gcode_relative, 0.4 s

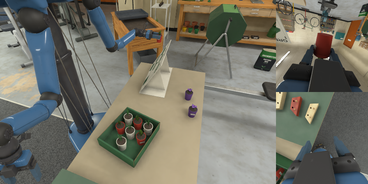R 267 -653 960, 8 -19 -98, -83 -55 4, 78. L 432 676 1030, 98 16 -11, -16 99 1, 52. Base. Camera 754 -713 1573, -28 70 -65, 94 35 -3

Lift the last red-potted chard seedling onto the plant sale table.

T1 G91 G1 X16.4 Y52.3 Z5.2 A-1.4 B-1.0 C6.2 S78.0
T2 G91 G1 X2.6 Y-82.7 Z-10.7 A-1.2 B1.0 C-11.4 S50.1
M100 (base) 0.2 0.6 0.0
